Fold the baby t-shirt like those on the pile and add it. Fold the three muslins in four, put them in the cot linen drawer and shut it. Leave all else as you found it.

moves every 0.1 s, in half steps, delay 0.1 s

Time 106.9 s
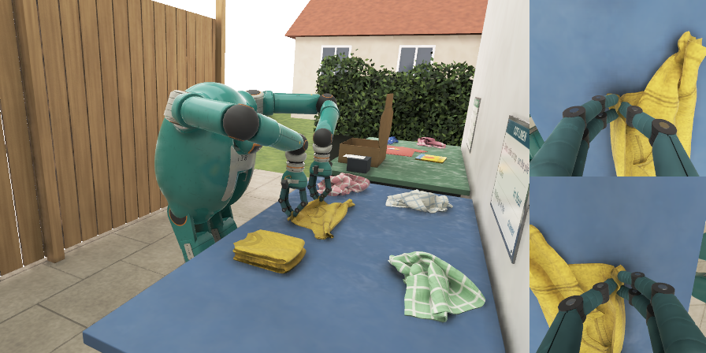C515 R527603540500600500412500548000t500492646i512507646m488505647e484522483 L556603586500600500579500439000t500509646i512493647m488495648e567518655

R526422494500508500500i500482491 L523424493501488502500t500474485i500521489m500520489
R522424496500508500500t500524486 L526424494501492502500m500519489e495456503
R520422499501508502500 L527424496500494500500
R518422500501508502500 L524424495500500500500
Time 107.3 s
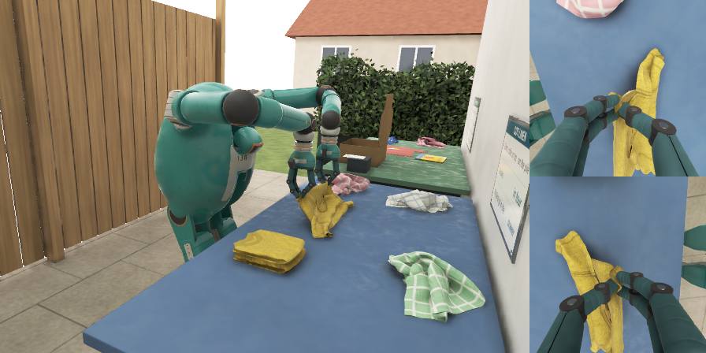C515 R533586539500600500416500554000t500493645i512506646m488505647e484513484 L562586584500600500583500445000t500508646i512495647m488496647e566509657

R518424500500508500500e501456511 L525424496502504499500
R517424503500508500500 L525424496502506499500
R518422504500506500500 L525422496500508500500
R518426504500506500500 L526426498501508502500
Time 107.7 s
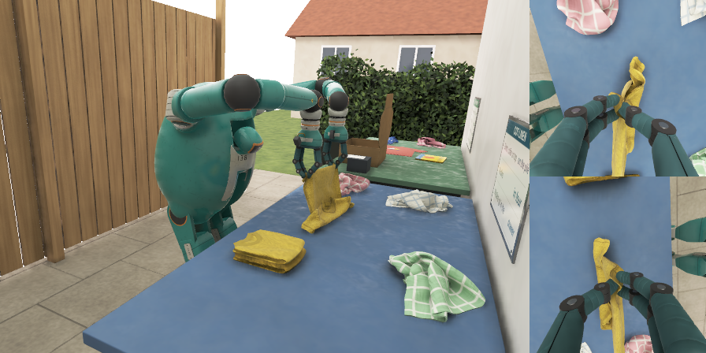C515 R537568539500600500419500559000t500493645i512506646m488505647e484504486 L568568583500600500581500442000t500508646i512495647m488496647e564502657

R518424504500506500500 L527424500500506500500
R517422507500506500500 L527422500500506500500
R517422507500508500500e507458523 L525422501502506499500
R516424510500508500500e506458526 L525424501502506499500
